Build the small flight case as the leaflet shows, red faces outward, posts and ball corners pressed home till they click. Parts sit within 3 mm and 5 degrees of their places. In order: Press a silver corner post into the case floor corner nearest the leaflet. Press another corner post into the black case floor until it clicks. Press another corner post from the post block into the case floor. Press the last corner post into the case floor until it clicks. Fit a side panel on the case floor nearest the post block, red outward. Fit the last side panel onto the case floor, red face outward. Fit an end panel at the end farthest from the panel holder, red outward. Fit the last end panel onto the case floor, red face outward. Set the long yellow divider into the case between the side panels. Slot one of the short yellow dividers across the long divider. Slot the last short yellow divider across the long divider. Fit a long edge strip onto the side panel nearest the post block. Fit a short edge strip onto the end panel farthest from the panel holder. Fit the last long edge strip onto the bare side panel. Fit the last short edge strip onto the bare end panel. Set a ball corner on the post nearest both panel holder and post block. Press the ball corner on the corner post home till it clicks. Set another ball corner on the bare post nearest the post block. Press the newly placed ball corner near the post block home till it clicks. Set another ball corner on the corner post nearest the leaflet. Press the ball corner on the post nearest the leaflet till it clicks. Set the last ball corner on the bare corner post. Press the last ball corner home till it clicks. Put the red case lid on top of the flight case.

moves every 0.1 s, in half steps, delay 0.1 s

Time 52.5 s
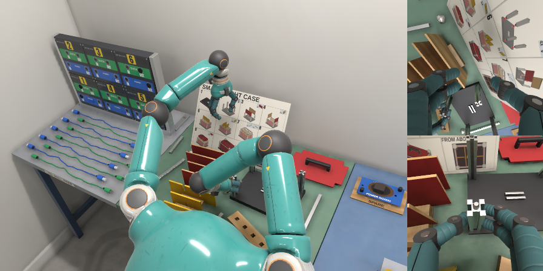C540 R497753480544570557582496442013t500486644i512516646m488515645e529667433 L495716541499600501586500551044t500531645i512470646m488470646e436678498

R500504500t500499500i500501500m500501500 L478530474497484501500
R500504500t500498500i500502500m500502500 L468544463497476501500t500497500i500502500m500502500
Rt500498499i500503500m500503500 L460558451497468503500t500486495i500511497m500511497
R501504498t500497500i500504500m500504500 L454566444494464504500t500496499i500503499m500503499
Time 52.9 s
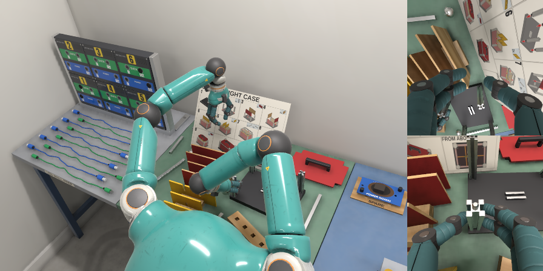C540 R497754480544569557582496442018t500482645i512518647m488517646e528667433 L489724534499600499578501563026t500522645i512479646m488479646e423681500

R501502498t500487500i500512500m500512500 L453568441494462504500t500485494i500512496m500512496
R501498498t500484500 L455566442494462504500t500503503i500499502m500499502e432512491
R497486497t500489500m500509500 L459558448496466505500t500496499i500504499m500504499
R496474494t500496500 L464550457497472503500t500507503i500496502m500496502
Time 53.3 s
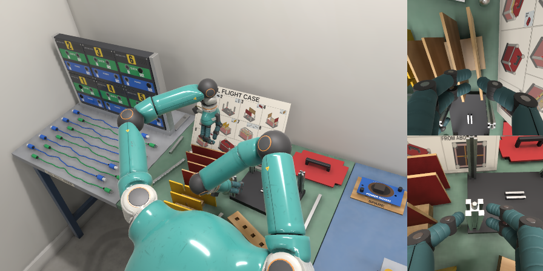C540 R497753480544569557582496442040t500470645i512528647m488527646e528666433 L479738521497600495557506582009t500513643i512486645m488486645e409685498

R493456491m500502501 L476536470497482503500t500505502
R490440487 L485520483497488501500
R494438482498504504500e524476484 L495508491i500498501m500498501
R506442481499508508500e540486486
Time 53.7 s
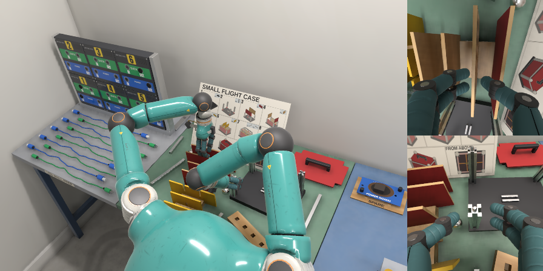C540 R495743477544570557582496442045t500468645i512530647m488530647e531660429 L474745515496600494545507589017t500518645i512484646m488484646e404686497

R526446478500514515500
R545446475503520523500
R558446470504526528500 L500500500
R567442465500532530500
